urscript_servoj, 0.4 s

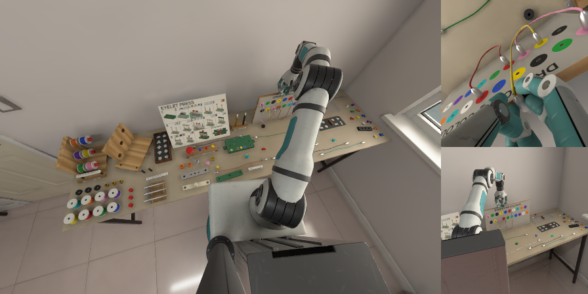R joints 24 54 56 1 69 -35, 713 -279 277, 3 1 -100, 98 18 3, 32, tips 0 28 100, 15 -5 147, 13 17 146, -15 16 146, -16 -5 147. Torso joints 789. Base. Camera 9 180 917, 48 -4 -88, -8 -100 0
servoj([0.4129, 0.9442, 0.9754, 0.0232, 1.1969, -0.6040])
rq_move(204)
set_thumb([0.000, 0.028, 0.100])
set_index([0.015, -0.005, 0.147])
set_middle([0.013, 0.017, 0.146])
set_ring([-0.015, 0.016, 0.146])
set_little([-0.016, -0.005, 0.147])
set_torso([0.789])
set_base([0.000, 0.000, 0.0000])

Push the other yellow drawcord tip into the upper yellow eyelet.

servoj([0.4117, 0.9443, 0.9755, 0.0233, 1.1965, -0.6030])
rq_move(192)
set_thumb([0.000, 0.028, 0.101])
set_index([0.015, -0.005, 0.146])
set_middle([0.017, 0.022, 0.146])
set_ring([-0.016, 0.021, 0.147])
set_little([-0.015, -0.004, 0.146])
set_base([0.000, 0.000, -0.0001])
